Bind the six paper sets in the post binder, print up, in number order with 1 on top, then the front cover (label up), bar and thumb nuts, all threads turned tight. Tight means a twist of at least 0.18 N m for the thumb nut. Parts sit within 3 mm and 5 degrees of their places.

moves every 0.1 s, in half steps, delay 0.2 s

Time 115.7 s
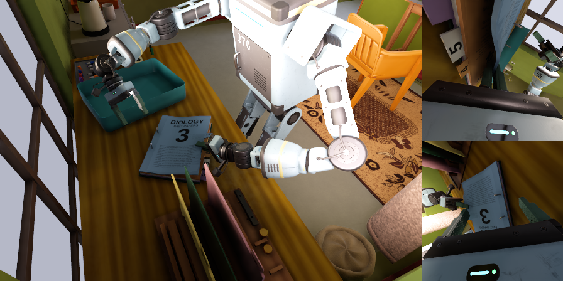C547 R431670429547574452420559513110e454614514 L491691416427540555456410506005e597637363

L500500500499500498500
hold
L500498500500500500500
hold
L500500500
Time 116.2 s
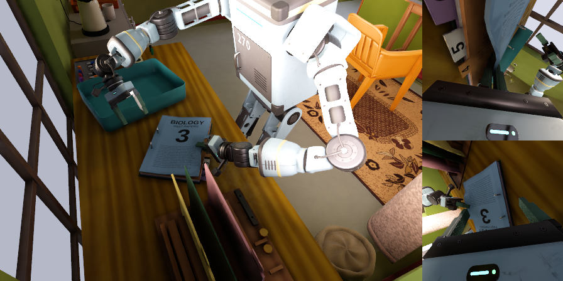C547 R431670429547574452421559513110e454614514 L491692416429544555452413507005e595634361

hold
L500502500500500500510
L500500500500500500509
hold
hold
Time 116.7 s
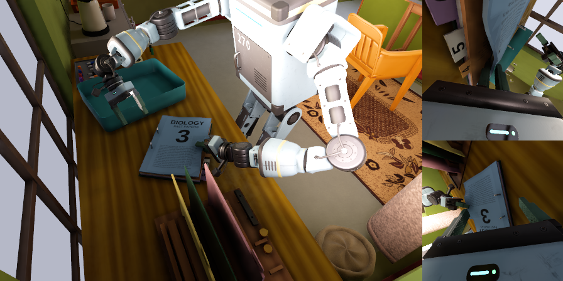C547 R431670429547574452421559513110e454614514 L491692416429543555452413507014e595635361

hold
hold
L503500501
L511498499
L519496497
L529488496
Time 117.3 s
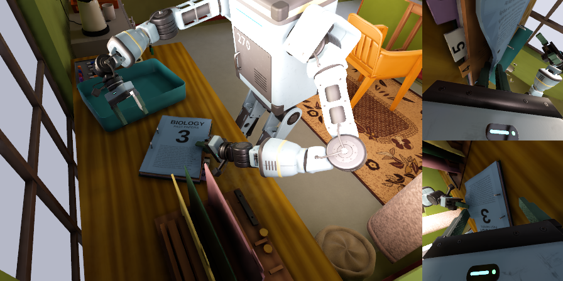C547 R431670429547574452421559513110e454614514 L492692416429543555452413507014e595635361

L539478493
L541464492498504501500
L538454491496508500500
L528448488493512499500
L517446485487518498503
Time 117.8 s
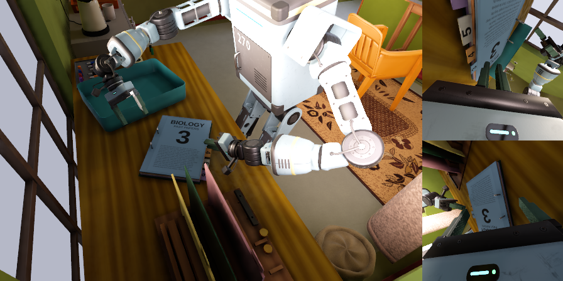C547 R431670429547574452421559513110e454614514 L501686414430544556452413509014e603629360

L510452484485526497500
L504460482483530498500
L501464477480532497500
L503464476480532497500
L503462476480532497500
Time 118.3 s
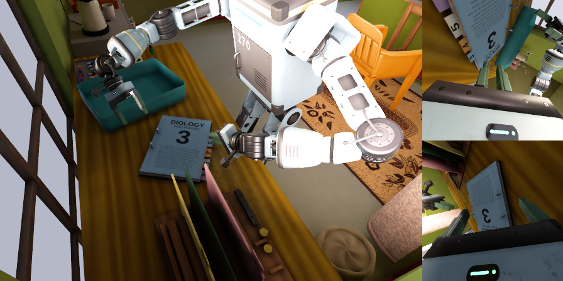C547 R431670429547574452421559513110e454614514 L504673410443553563454416530017e605617356

L501464477480532497500
L501464477478532498500
L503464476478530498500
L502462474480530497500
L502464474479532495503
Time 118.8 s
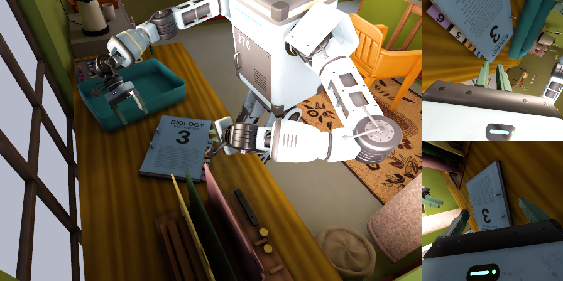C547 R431670429547574452421559513110e454614514 L505664404462566565464425555017e600614354

L502464474479532495500
L501464472480532497500
L502464474480532497500
L502464474480530497500
L501462472480530497500
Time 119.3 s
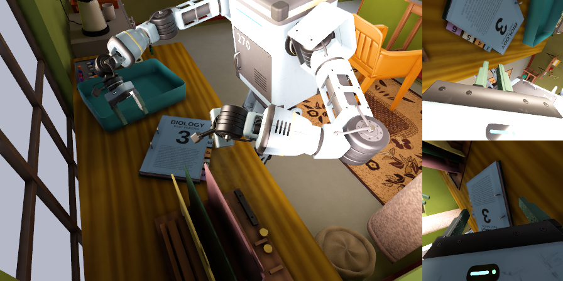C547 R431670429547574452420559513110e454614514 L506653396485580558483440578020e591613353

L502462470480532497500
L502464470478532498500
L500464470478532498500
L500462470479532495500
L500462470479530495500e462474500
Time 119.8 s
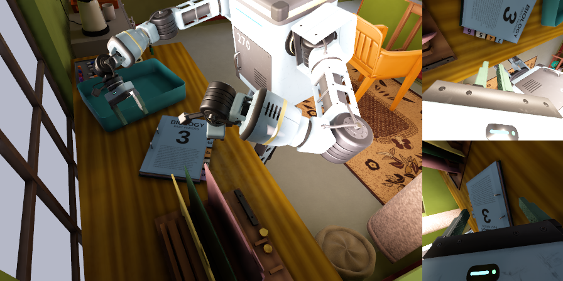C547 R431670429547574452421559513110e454614514 L507642388503590544506456590020e580611352

L499464469480530497500e469462501
L497468463480532497500e473454500
L494476454480532497500e476452501
L491488444479532495500e480456501
L486498433482532496500e479460502
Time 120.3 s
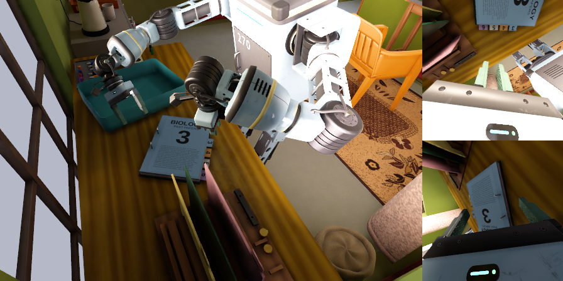C547 R431669429547574452420559513110e454614513 L506632378516596524532472591020e570603352

L483506423482532496500e479464504
L482512417482534496500e480466506
L478510414482534496500e480464508
L478514414483534493500e478466509
L478514414481534494500e475476508
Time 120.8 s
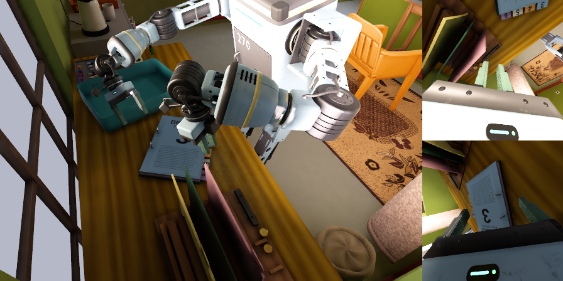C547 R431669429547574452420559513110e454614514 L502633358525597501557484580020e565592353

L477514413482534496500e477490508
L475512414483534498500
L475514414482534496500
L476516415482532496500
L477512426485530497500
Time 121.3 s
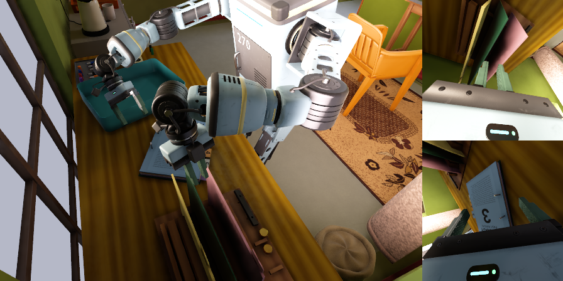C547 R431669429547574452420559513110e454614513 L497636335527594479579491561020e558587356

L479510439487526498500
L485510454490518498500
L490506472493512499500
L495504487
hold
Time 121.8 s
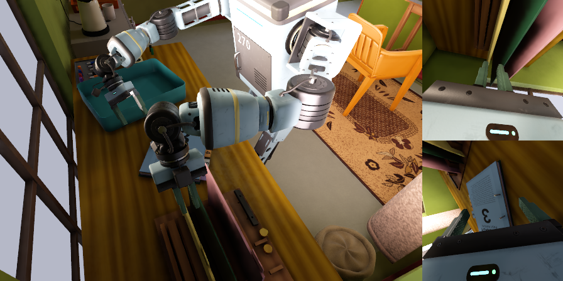C547 R431670429547574452420559513110e454614513 L492638318524589462590494543020e553588357

hold
L500500500
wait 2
L498510501
L498520501
L497534499
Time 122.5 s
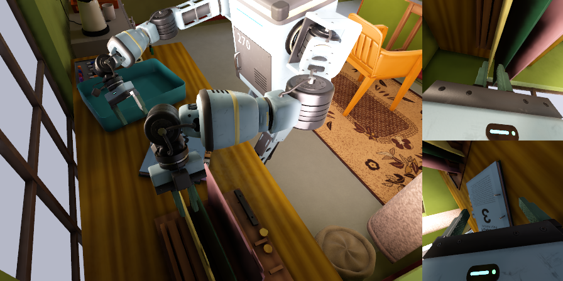C547 R431670429547574452421559513110e454614513 L491639317523589461591494541020e553589358

L499544498500500500497
L501548502e497514499
L501542502
L501528502
L503516501
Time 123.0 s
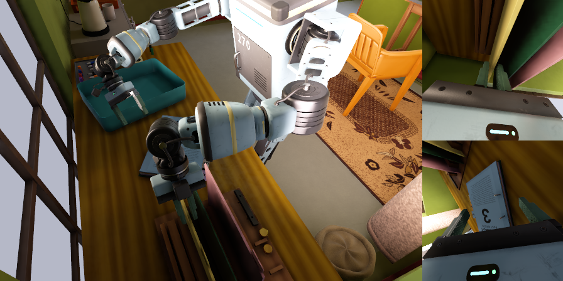C547 R431670429547574453421559513110e454614513 L491649317524589461591494541017e552592358

L502508499
hold
hold
L498498501500500500483
hold
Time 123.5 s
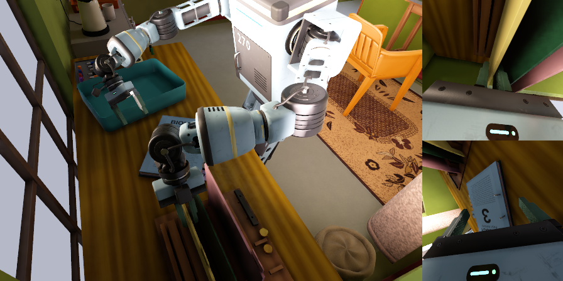C547 R431670429547574452420559513110e454614514 L492653317523589461591494541017e552594357

L500500500
hold
hold
hold
L500492500
L500480500
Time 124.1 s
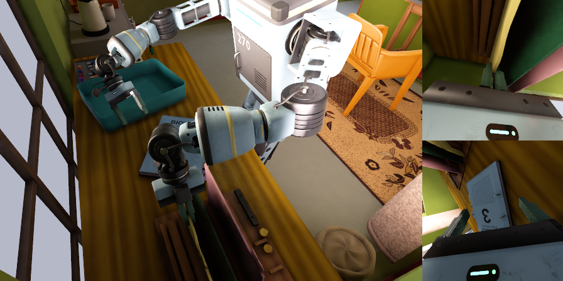C547 R431670429547574452421559513110e454614514 L491652317523589461591494541005e552594357

L497464499
L497450499
L495436503
L490426507
L485422519498502501500
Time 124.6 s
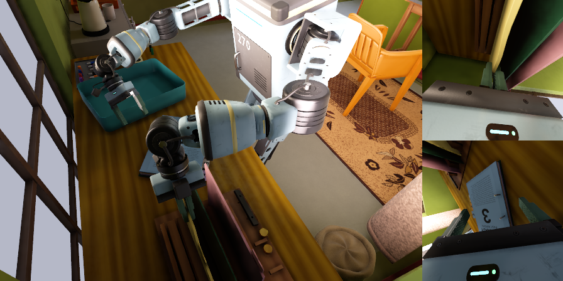C547 R431670429547574452421559513110e454614514 L491645317523589461591494541005e552591357

L482418530e488458511
L477414542496500500500
L472410551496500500500
L469412557496502502500
L469410557496502502500e475448529
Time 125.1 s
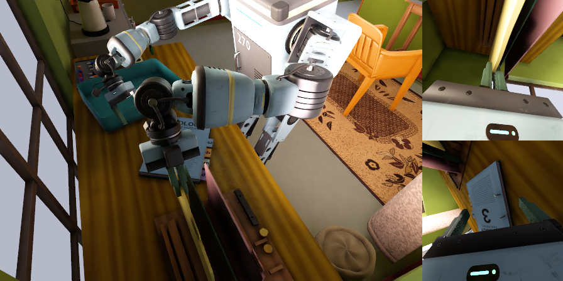C547 R431670429547574452420559513110e454614514 L487624323522589459591495541005e550581360

L470412554e472428542
L469412557496500500500e472422551
L469410557495502503500e470424554
L470412556496502502500e469436557
L477420555498498501500e471446558
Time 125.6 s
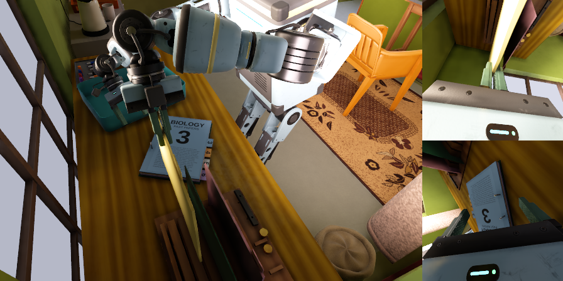C547 R431670429547574452420559513110e454614514 L478600338521588456592498540005e542566369

L485434557502496499500e477454555
L499452559509492500500e486466539
L514474562517488498500e498476522
L531494563524484494500e513474511
Re498502501 L540508565529480494500e525472505
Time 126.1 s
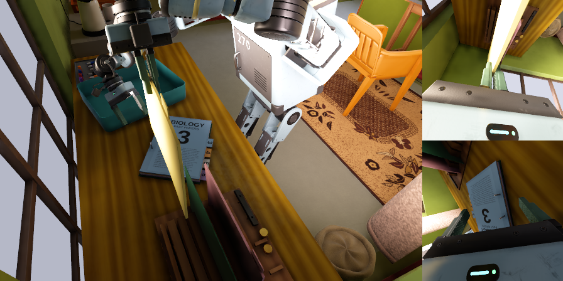C547 R431670429547574452421559513110e454614513 L474580354521588458591498542005e536552383

L546512566530478493500e533474499
L546516566530478493500e534482491
L547508568531478495500e536486483
L546514566531478495500e534496475
L542514564530478493500
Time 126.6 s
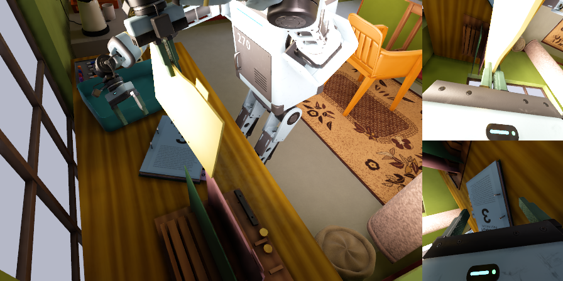C547 R431669429547574452420559513110e454614513 L483581372529595486582483555005e542545384

L539516561529476496500
L528526553529474496500
L519528544529474499500e528532458
L510536536525472500500e525538458
L501542529523470501500
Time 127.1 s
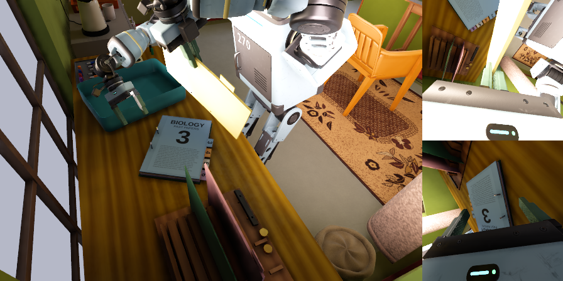C547 R431670429547574453421559513110e454614513 L494586389531593520568463563005e552546376

L497542524523470501500e524544460
L496540522522470504500e526548459
L496542522522470504500e528546463
L496544522523470501500e527552466
L496540522523470501500e530554466
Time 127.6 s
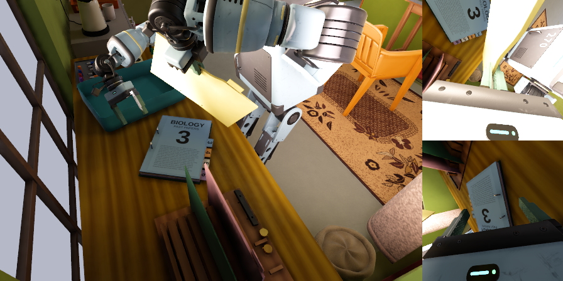C547 R431669429547574452420559513110e454614514 L494596397520586547551450570005e559557365

L495538521522470502500e531558468
L495542521523470501500
L494540519523470501500
L492538520522470504500
L493540522522470504500
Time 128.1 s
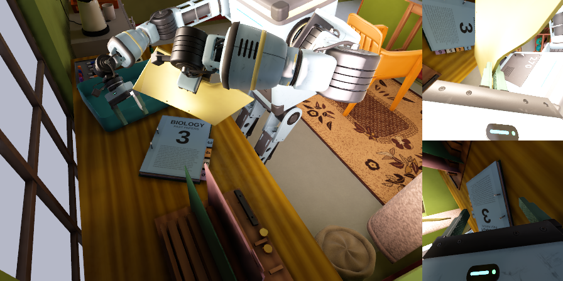C547 R431670429547574453421559513110e454615514 L492608403501574567532436570005e568572356

L494540519523470501500
L495540516523472501500
L495540516522472502500
L493540517522470502500e537546492
L493538517523470501500e535548493
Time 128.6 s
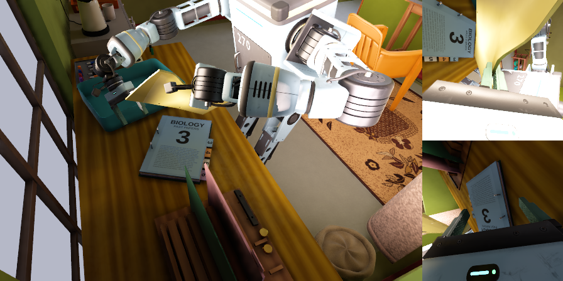C547 R431670429547574452421559513110e454614514 L490619409478558579515422561005e578582352

L495538516524470503500e532548497
L495542516524472503500e530552498
L492538515522472504500e530552500
L491542514524472503500e522552502
L490536512524474503500e521552505
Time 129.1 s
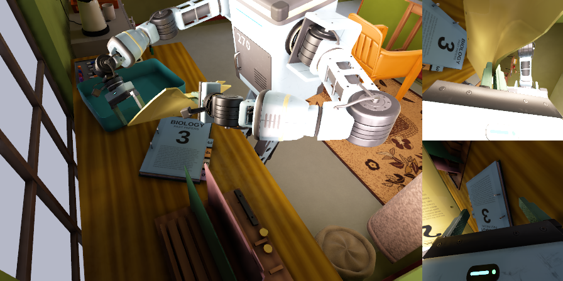C547 R431669429547574452420559513110e454614514 L488630413453540579502411546005e587595351

L491532509522478502500e514550506
L492524506518484504500
L494526505515486503500
L494522505515486503500
L495522507515486503500
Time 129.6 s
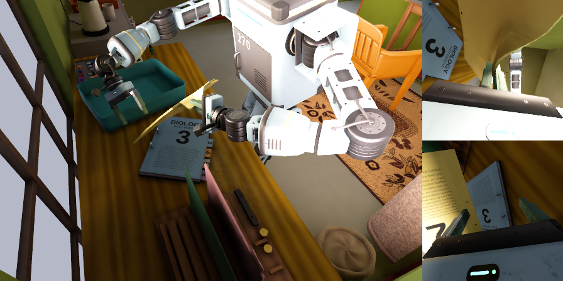C547 R431669429547574452420559513110e454614513 L486638416436524573497404529005e592608352

L494524505515486503500
L493524504515486503500
L489528506516484505500
L486534507519482506500
L485536506518484504500
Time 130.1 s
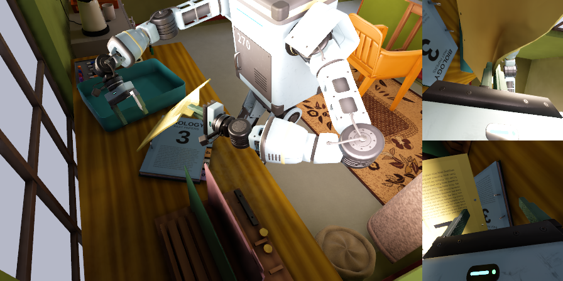C547 R431670429547574452421559513110e454614513 L484645418426511566497401514005e596623356

L483532502513488502500e508572541
L488520502507494501500e503546528
Le500520513
hold
L500500500501500502500
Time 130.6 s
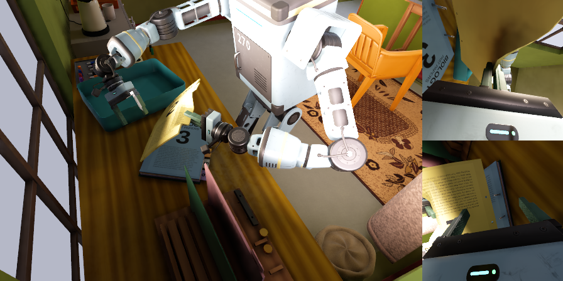C547 R431670429547574453421559513110e454615514 L480654419418501557500400501005e598642366

hold
hold
L496504502
L494508501
L494506501
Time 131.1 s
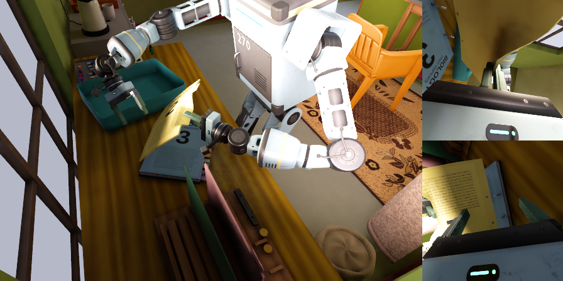C547 R431670429547574452421559513110e454614514 L480654419418500557500400500005e599643367

hold
hold
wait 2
L498506501
L496514500
L494524501500498500500
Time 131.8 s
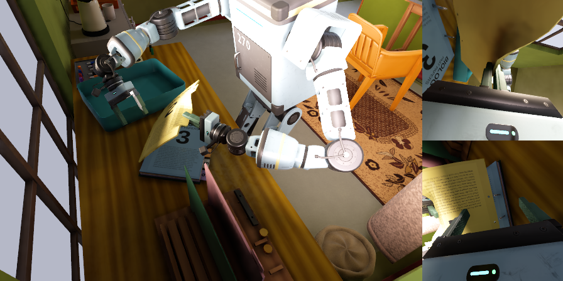C547 R431670429547574452421559513110e454614514 L479655419418500557500400500005e598644367

L496528500e503530523
L503528501e512532528
L512526498e518526527
L519524497e525520526
L521524496e527520526
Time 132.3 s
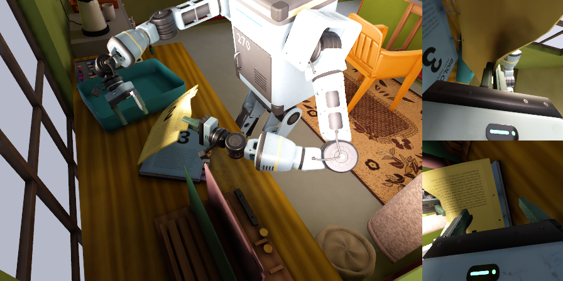C547 R431670429547574453421559513110e454615514 L478660420417500556500400500005e598650372

L521524496e526522529
L521528496e526522532
L521528498e526520532
L520526499500498500500
L515522499
